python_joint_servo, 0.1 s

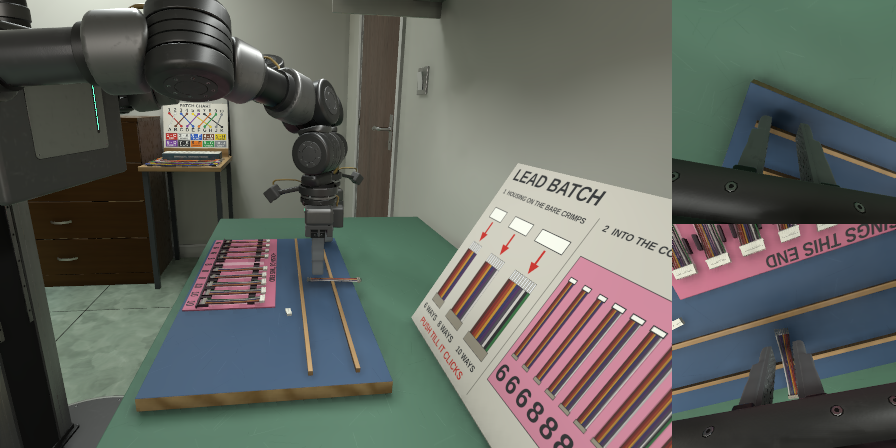R joints 97 3 -112 69 -72 15 153, 596 -72 58, 0 0 -100, -7 100 0, 20. L joints 98 12 -118 74 -67 15 -9, 607 155 46, 0 0 -100, 31 -95 0, 28. Torso joints 642. Camera 625 -760 339, 1 96 -28, 100 0 2
right.servo_j([1.697, 0.044, -1.961, 1.198, -1.255, 0.256, 2.666])
right.gripper.move(0.020)
left.servo_j([1.718, 0.210, -2.051, 1.289, -1.173, 0.260, -0.163])
left.gripper.move(0.028)
torso.move(0.642)

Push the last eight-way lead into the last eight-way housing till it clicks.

right.servo_j([1.688, 0.041, -1.965, 1.190, -1.250, 0.252, 2.660])
left.servo_j([1.717, 0.209, -2.051, 1.288, -1.173, 0.260, -0.164])
